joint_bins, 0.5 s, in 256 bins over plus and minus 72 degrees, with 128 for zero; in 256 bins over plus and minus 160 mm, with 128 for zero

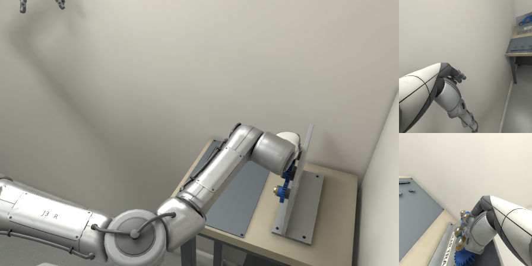R joints 58 57 -42 75 84 -43 -23, 844 -359 143, 38 7 -92, 71 62 33, 0, tips 22 48 87, 18 53 135, 7 47 80, -11 43 72. L joints 34 99 28 127 110 -105 51, 393 406 450, 0 0 -100, -100 0 0, 104, tips 9 10 133, 25 -112 135, 6 -113 135, -11 -113 131. Torso joints 679. Base. Camera 280 -862 758, 40 71 -58, 87 -49 0

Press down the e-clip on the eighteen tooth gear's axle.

130 130 128 132 126 126 133 0 128 128 128 128 127 128 128 128 128 128 128 128 128 127 130 128 128 126 128 255 128 128 128 128 128 128 128 128 128 128 128 128 128 128 128 128
